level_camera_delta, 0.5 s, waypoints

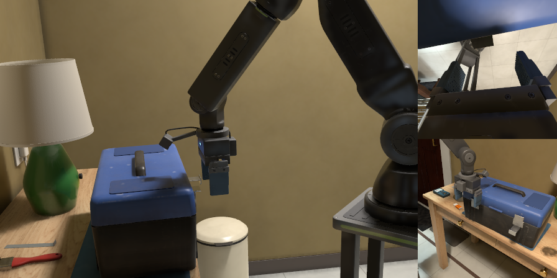R -2 332 949, 0 100 0, -16 0 99, 94. Camera 496, -1 24 97, 100 5 0

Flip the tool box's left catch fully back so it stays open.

R475513495500500500439
